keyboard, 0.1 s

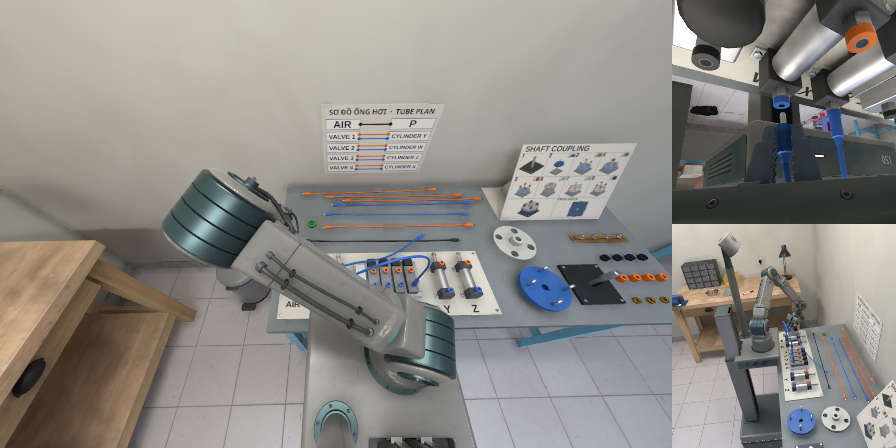R -70 653 244, 42 70 -58, 81 1 59, 12. Base. Head 0 54. Camera 759, 0 81 58, 100 0 0

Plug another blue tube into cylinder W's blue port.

> f2 x12
